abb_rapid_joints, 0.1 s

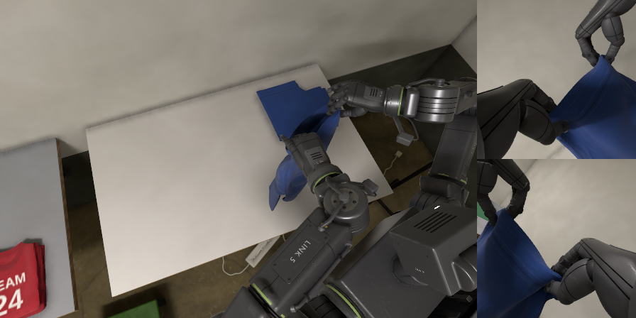R joints 129 55 -72 122 89 -70 49, 419 -104 515, 43 25 -87, 75 44 50, 1, tips 13 26 103, 18 40 105, 3 39 106, -11 38 102, -23 70 92. L joints 152 39 -93 122 88 -68 74, 397 21 515, 46 -17 -87, -81 31 -49, 0, tips 14 -27 103, 18 -39 104, 3 -38 105, -10 -38 102, -24 -73 93. Torso joints 686. Base. Camera 272 304 1080, 31 -26 -92, -63 -78 1
T_ROB_R: MoveAbsJ [128.7,55.3,-71.9,122.0,89.1,-70.1,49.2], vmax, fine, tool0;
T_ROB_R: g_MoveTo 0.6;
T_ROB_R: Set_thumb [13.1,26.4,103.1];
T_ROB_R: Set_index [17.8,40.0,104.8];
T_ROB_R: Set_middle [2.9,39.3,105.8];
T_ROB_R: Set_ring [-10.9,38.1,101.8];
T_ROB_R: Set_little [-23.3,69.9,92.3];
T_ROB_L: MoveAbsJ [152.2,39.3,-93.1,122.1,87.6,-68.1,73.7], vmax, fine, tool0;
T_ROB_L: g_MoveTo 0.0;
T_ROB_L: Set_thumb [13.9,-27.0,103.2];
T_ROB_L: Set_index [17.8,-38.8,104.4];
T_ROB_L: Set_middle [3.4,-37.9,105.1];
T_ROB_L: Set_ring [-10.4,-37.5,102.2];
T_ROB_L: Set_little [-23.5,-72.5,92.5];
Set_torso [686.2];
Set_base [0.0,0.0,0.0];

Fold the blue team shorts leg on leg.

T_ROB_R: MoveAbsJ [129.0,55.0,-71.8,121.9,89.2,-70.3,49.4], vmax, fine, tool0;
T_ROB_R: g_MoveTo 0.0;
T_ROB_R: Set_thumb [18.9,65.0,79.3];
T_ROB_R: Set_index [14.1,14.8,88.7];
T_ROB_R: Set_middle [5.3,25.6,97.0];
T_ROB_R: Set_ring [-10.8,38.7,102.1];
T_ROB_L: MoveAbsJ [152.3,39.6,-93.0,122.3,87.7,-68.2,73.6], vmax, fine, tool0;
T_ROB_L: Set_thumb [18.3,-64.6,80.2];
T_ROB_L: Set_index [14.1,-15.4,89.9];
T_ROB_L: Set_middle [4.7,-26.2,97.4];
T_ROB_L: Set_ring [-10.5,-38.5,102.2];
T_ROB_L: Set_little [-23.3,-73.0,92.6];
Set_base [-21.4,23.2,-5.1];
